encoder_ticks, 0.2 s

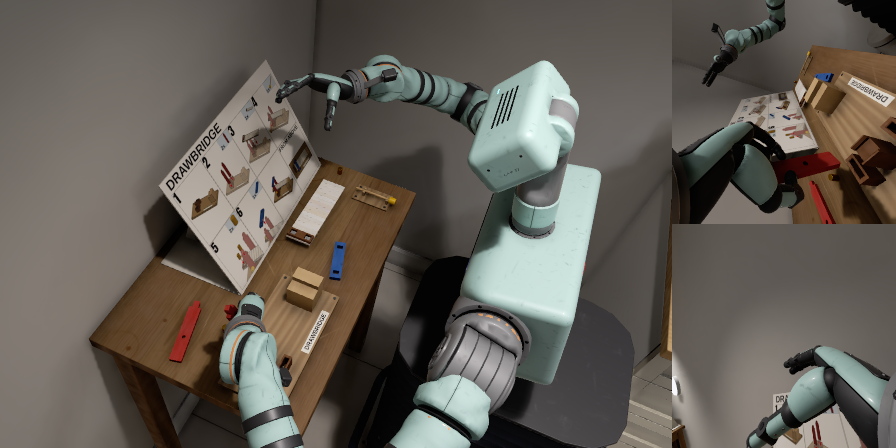R joints 47 60 -14 124 -114 30 -114, 497 -91 1148, 1 98 -18, 93 5 36, 81, tips 13 -10 103, 18 89 104, 3 90 105. L joints 21 74 -5 127 106 -58 -28, 458 235 932, 45 -10 -89, -20 96 -21, 11, tips 15 -23 91, 14 -55 92, 5 -38 53. Torso joints 187. Base. Camera 169 662 1842, 19 -60 -78, -91 -40 8
2579,2727,1887,3464,755,2395,752,81,13,-10,103,18,89,104,3,90,105,2289,2895,1991,3494,3254,1393,1734,11,15,-23,91,14,-55,92,5,-38,53,187,0,0,2048

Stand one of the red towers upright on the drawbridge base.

2580,2727,1887,3464,754,2395,752,81,13,-10,103,18,89,104,3,90,105,2263,2910,2011,3535,3242,1381,1680,0,15,-26,90,15,-51,90,5,-38,53,187,0,0,2048
